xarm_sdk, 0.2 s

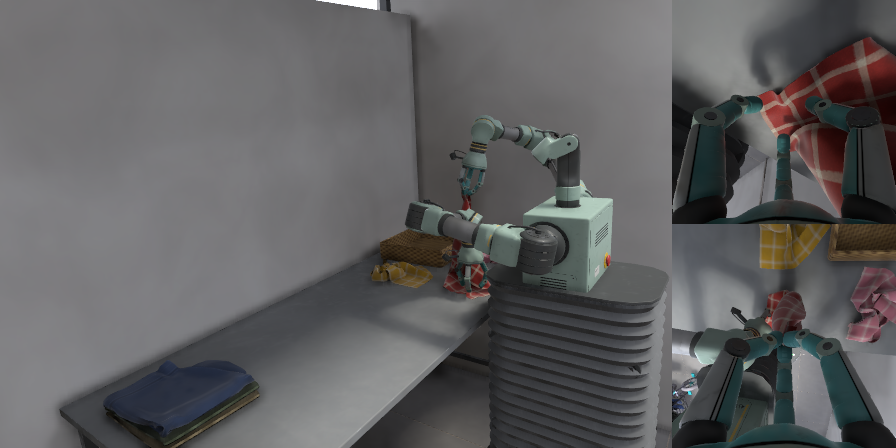R 436 -217 1140, 21 16 -96, -45 -86 -24, 1, tips 0 -9 146, 7 3 145, -7 5 146. L 372 -98 820, 0 0 -100, 96 -27 0, 56, tips 0 36 146, 31 -18 146, -31 -18 147. Base. Camera -368 1459 1492, 64 -73 -24, -76 -64 -8
right.set_servo_cartesian([435.8, -216.6, 1140.4, -166.1, -6.3, -29.5])
right.set_gripper_position(4)
right.move_thumb(0.0, -8.7, 146.4)
right.move_index(6.9, 3.2, 144.5)
right.move_middle(-7.2, 5.2, 146.0)
left.set_servo_cartesian([371.8, -97.6, 820.0, 179.9, -0.1, 74.2])
left.set_gripper_position(334)
left.move_thumb(0.0, 36.0, 146.5)
left.move_index(30.8, -18.2, 146.5)
left.move_middle(-30.9, -18.4, 146.8)
base.move(0.0, 0.0, 0.0)

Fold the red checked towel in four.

right.set_servo_cartesian([435.8, -216.6, 1140.4, -166.1, -6.4, -29.5])
right.set_gripper_position(264)
right.move_thumb(0.0, 23.6, 121.2)
right.move_index(-29.3, -17.1, 108.6)
right.move_middle(29.6, -17.2, 107.4)
left.set_servo_cartesian([370.6, -98.8, 818.7, 180.0, -0.2, 76.1])
left.set_gripper_position(328)
left.move_thumb(0.0, 35.0, 146.5)
left.move_index(30.5, -18.0, 146.6)
left.move_middle(-31.4, -18.9, 146.7)
base.move(0.0, -0.1, 0.0)
